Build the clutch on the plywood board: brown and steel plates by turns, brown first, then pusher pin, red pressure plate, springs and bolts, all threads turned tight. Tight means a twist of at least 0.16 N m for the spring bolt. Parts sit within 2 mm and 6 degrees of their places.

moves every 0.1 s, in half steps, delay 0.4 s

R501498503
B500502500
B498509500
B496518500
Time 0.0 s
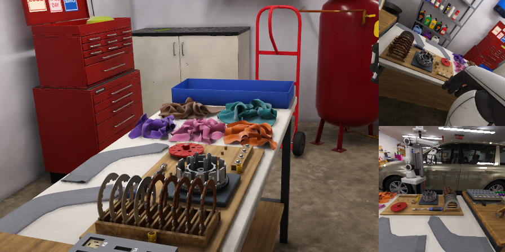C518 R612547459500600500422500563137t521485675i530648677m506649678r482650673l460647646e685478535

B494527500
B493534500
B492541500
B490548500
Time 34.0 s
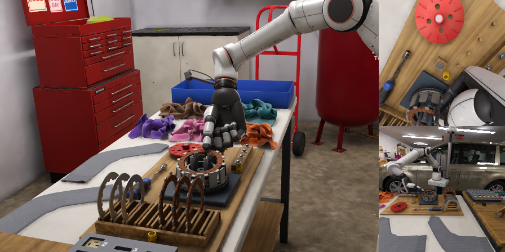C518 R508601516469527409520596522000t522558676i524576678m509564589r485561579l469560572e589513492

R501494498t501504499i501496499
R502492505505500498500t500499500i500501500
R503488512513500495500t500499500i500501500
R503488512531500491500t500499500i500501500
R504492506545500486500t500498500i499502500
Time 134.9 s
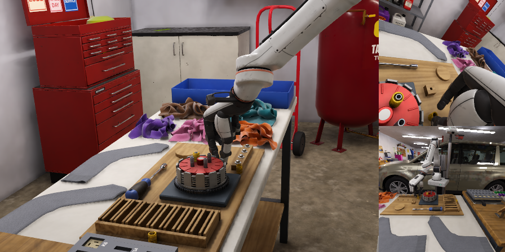C518 R516612526500600501456499590006t522547677i522586678m508562606r486557594l469555585e606485456

R503522499
R503520499i500501500
R503512499
R503504499
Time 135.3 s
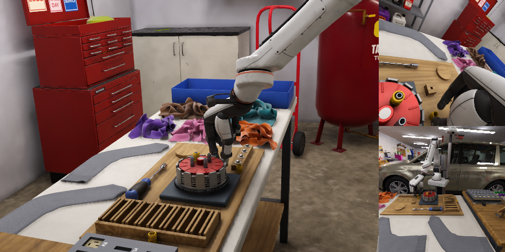C518 R516613526500600501456499590008t521545677i522587678m508562606r486557594l469555585e606485457

Ri500502500
R502498501
hold
Rt500503500i501498500
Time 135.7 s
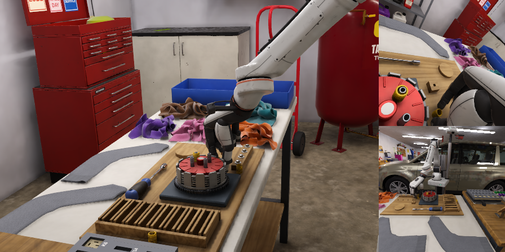C518 R516618526500600500456499590008t521545677i522587678m508562606r486557594l469555585e603486458

Rt500505500i501496500m499500500
Rt500505500
Rt500505500i500496500
Rt500503499i500498499m500500499r500500499l501500499
Rt500506498i500495498m501500496r500501497l501501497
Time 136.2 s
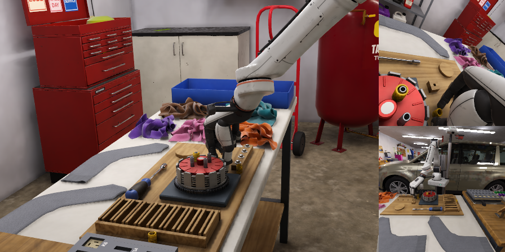C518 R516618526500600501456499590007t521546677i523586678m508562606r486557594l469555585e603486458

Rt501510497i500491497m501500495r500500496l501501496
Rm501500495r500500496l501501496
Rm500500495r500500496l501501496
Rm500500496r500500496l501501497
Rm500500496r500501496l500501497
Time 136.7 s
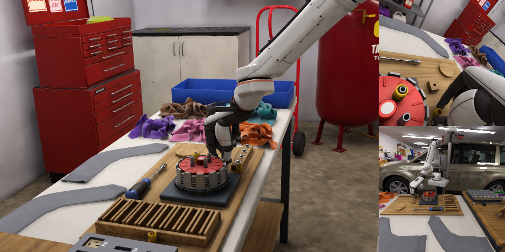C518 R516618526500600501456499590003t521549677i523585678m508562604r486557593l470556584e603486458

R500494500t501510497m500500496r500501496l500500497
R500486500m500500496r499501496l500501497
R503474499m500500496r499501496l500501497
R503460499i502491497m500500496r499501497l500501497
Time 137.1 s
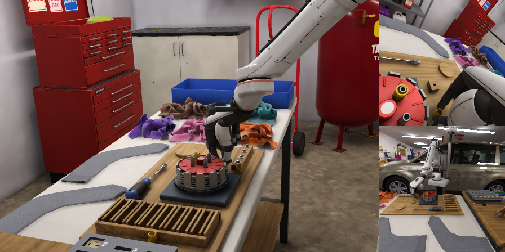C518 R516618526500600501456499590003t521549677i522584678m509563598r486557587l470557579e603486458

R503448499m500501496r500502497
R500438496
R496438480
R490440462
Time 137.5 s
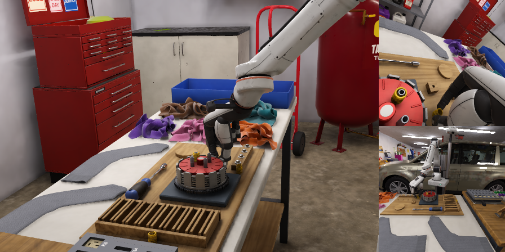C518 R516615526499600501456499590003t521550676i522584678m509563593r486558582l469558575e605486457

R481446438
R474452421
R475464423
R479478434
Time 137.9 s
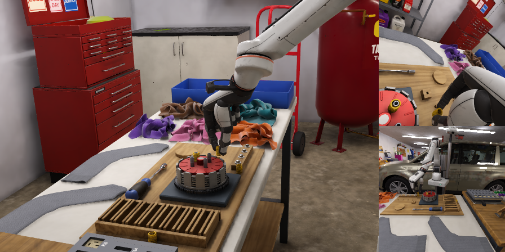C518 R515601523499600501456499590003t521550676i523584678m509564590r486560580l469559573e612482451

R486492455
R494498475
R498502490
hold
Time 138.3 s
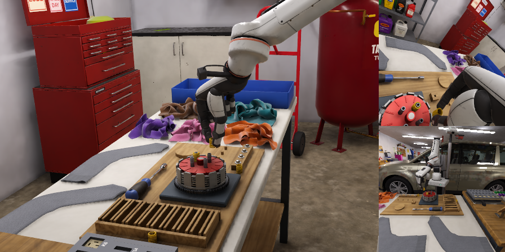C518 R510592509499600502456498590003t521550676i523584678m509564590r486560580l469559573e615481447

hold
hold
R504500502
R504502502
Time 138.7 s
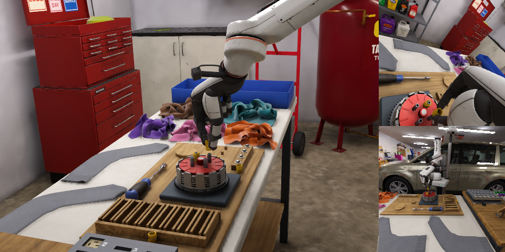C518 R508592503500600501456499590003t521550676i523584678m509564590r486560580l469559573e615481446

R504508500
R504512500
R503514499
R503516499
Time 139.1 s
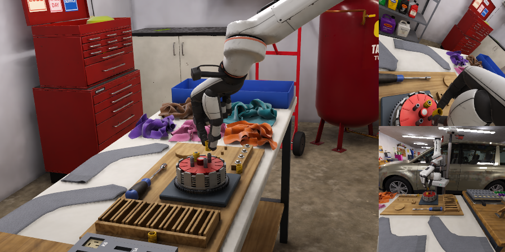C518 R508592503500600501456499590003t521550676i523584678m509564590r486560580l469559573e615481446

R503520499
R502522501
R502516501
R502510501
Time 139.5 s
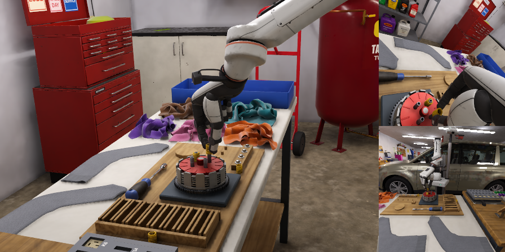C518 R508595503500600501456499590003t521550676i523584678m509564590r486560580l469559573e614481446

hold
hold
hold
Rt500505499i500495499
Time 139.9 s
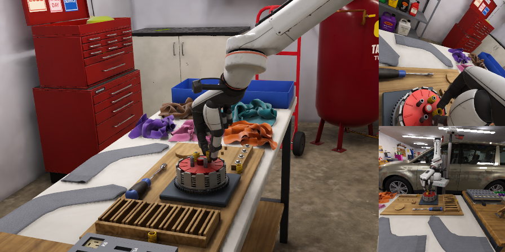C518 R508599503500600501456499590003t521550676i523584678m509564590r486560580l469559573e612482447

Rt501500500i500499500
Rt500499500i500501500
Rt500498500i500501500
Rt500498500i500502500
hold
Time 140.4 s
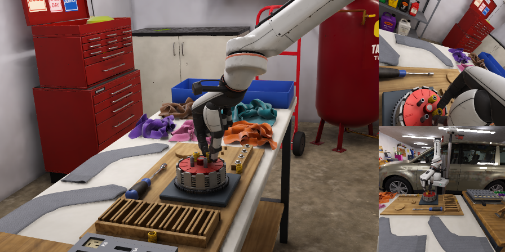C518 R508600503500600501456499590004t521549677i523585678m509564589r486560580l469559573e612482447

hold
Rt500498500m500501504r500497504l501498505
R502492501i499500500m500498509r500498509l500498505
R502480501i499501500m500499506r500500507l501496505
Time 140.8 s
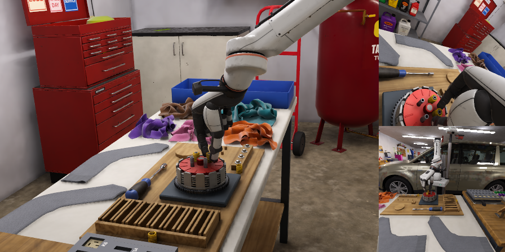C518 R508600503500600501456499590007t521547677i523586678m509564589r486560580l469559573e612482447

R503470499m500498509r500500504l501499506
R503466499m500499508r500500503l501500505
R502474501r500500503l500501504
R502488501r500500503l500500503
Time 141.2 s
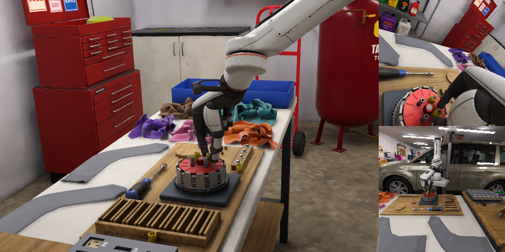C518 R508599503500600501456499590009t521545677i522587678m509563596r486558586l469557577e612481447

Rm499501501r500500503
Rr500499502
Rm500500501r500499502
R504498502500504500500t500502499i500498499
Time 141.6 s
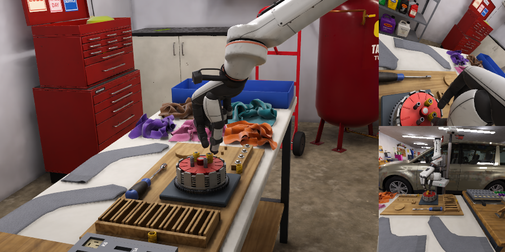C518 R508593503499600501456499590009t521545677i522588678m509561604r486558590l470556583e615481446

R508498506500512500500t501507498i501493498m500500498r500500499l501500498
R513498511500526500500t500502500i500498500m499500500r499500500l501500500
R518500518500544500500t501507498i501494498m500500498r500500498l500500498
R524502523502558501500t501513496i502488496m500500495r500500496l500500496
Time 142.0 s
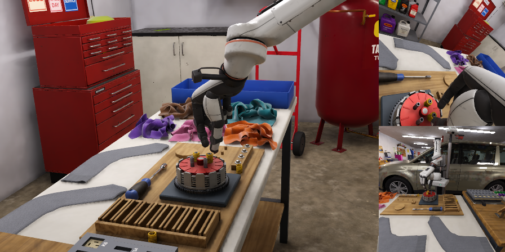C518 R508593503500600501456499590009t521545677i522588678m509562605r486557593l470555585e615481446

R527502527500566500500t499497501i499502501m500500501r500500501l500500501
R529500527501570498500t499498501i499503501m500500502r500500501l500500501
R530500530501572498500t499491503i498509503r500500503l500500503
R530502530499570497500i499504501m500500502
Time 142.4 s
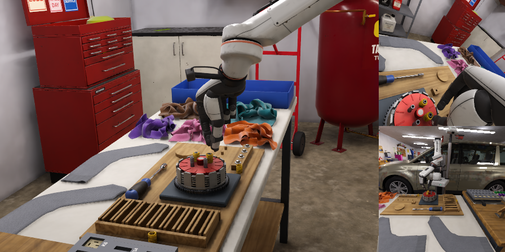C518 R510593505499600501474499597002t522550676i523584677m509562604r486557593l470556584e612482446

R530502530499570497500
R529502527499570497500m500500501
R531502528499572497500
R530506530499570497500
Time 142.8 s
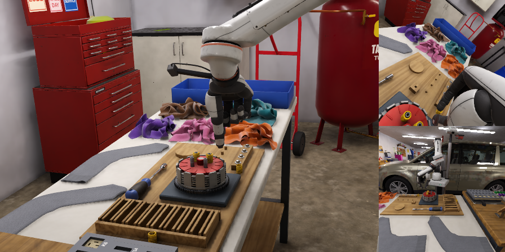C518 R517593512499600501533499594003t521549676i522584678m509562604r486557593l469555584e600486450

R530514530499570497500
R527530527499562497500
R523548522498552499500
R517560515500536500500
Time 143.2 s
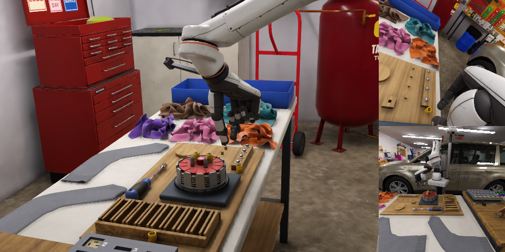C518 R524594518500600501577499564006t521547677i522586678m509562606r486557594l469555585e590493458

R512560508500520500500
R505550503500508500500
R504532502
R503516499
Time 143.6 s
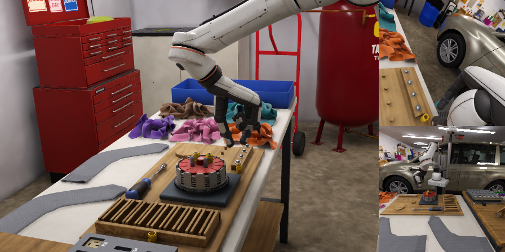C518 R529602524501600500597499526006t521547677i522586678m509562606r486557594l469555585e582501466

hold
hold
hold
R502504501t500498500i500502500
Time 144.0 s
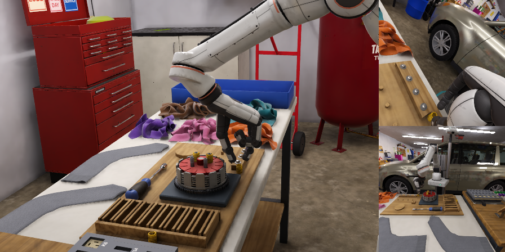C518 R529612524501600501598498519006t521547677i522586678m509562606r486557594l469555585e580504468

R502510501
R503516499t500498500
R503520499
R503518499
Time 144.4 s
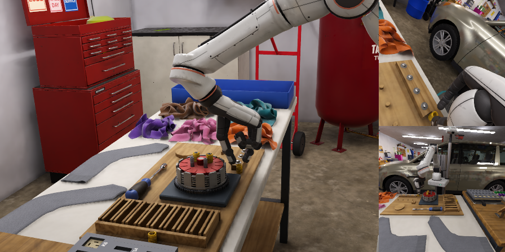C518 R529612524501600501598499520006t521547677i522586678m509562606r486557594l469555585e580504468

R503512499
hold
R502500501
hold
